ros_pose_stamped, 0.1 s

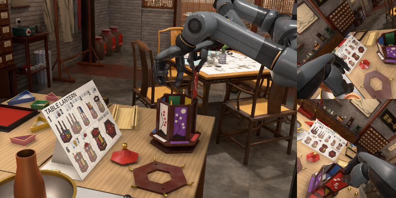R 435 83 370, 7 0 -100, 98 -17 7, 0, tips 16 39 123, 24 54 125, 6 55 124, -14 43 57. L 481 432 405, 0 1 -100, -93 36 0, 39, tips 17 -19 123, 26 -75 125, 6 -75 124, -13 -40 67. Base. Camera 287 1460 712, 23 -91 -33, -97 -26 3
right_pose: {position: {x: 0.4348, y: 0.0826, z: 0.3699}, orientation: {x: 0.763, y: 0.646, z: 0.029, w: 0.024}}
right_gripper: {position: 0.0000}
right_thumb: {thumb_x: 0.0162, thumb_y: 0.0392, thumb_z: 0.1234}
right_index: {index_x: 0.0241, index_y: 0.0538, index_z: 0.1251}
right_middle: {middle_x: 0.0056, middle_y: 0.0545, middle_z: 0.1241}
right_ring: {ring_x: -0.0136, ring_y: 0.0431, ring_z: 0.0565}
left_pose: {position: {x: 0.4815, y: 0.4323, z: 0.4048}, orientation: {x: -0.568, y: 0.823, z: 0.003, w: 0.003}}
left_gripper: {position: 0.0393}
left_thumb: {thumb_x: 0.0169, thumb_y: -0.0190, thumb_z: 0.1231}
left_index: {index_x: 0.0261, index_y: -0.0749, index_z: 0.1247}
left_middle: {middle_x: 0.0056, middle_y: -0.0747, middle_z: 0.1244}
left_ring: {ring_x: -0.0131, ring_y: -0.0402, ring_z: 0.0666}
base: {forward: 0.0000, left: 0.0000, turn_left: 0.000}

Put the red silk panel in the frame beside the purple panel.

right_pose: {position: {x: 0.4339, y: 0.0829, z: 0.3478}, orientation: {x: 0.763, y: 0.646, z: 0.029, w: 0.024}}
right_thumb: {thumb_x: 0.0245, thumb_y: 0.0773, thumb_z: 0.1023}
right_index: {index_x: 0.0221, index_y: 0.0322, index_z: 0.1142}
right_middle: {middle_x: 0.0056, middle_y: 0.0369, middle_z: 0.1134}
right_ring: {ring_x: -0.0135, ring_y: 0.0432, ring_z: 0.0565}
left_pose: {position: {x: 0.4815, y: 0.4322, z: 0.4049}, orientation: {x: -0.568, y: 0.823, z: 0.003, w: 0.003}}
left_gripper: {position: 0.0395}
left_thumb: {thumb_x: 0.0170, thumb_y: -0.0188, thumb_z: 0.1231}
left_index: {index_x: 0.0265, index_y: -0.0749, index_z: 0.1247}
left_ring: {ring_x: -0.0131, ring_y: -0.0402, ring_z: 0.0667}
base: {forward: -0.0001, left: 0.0000, turn_left: 0.000}
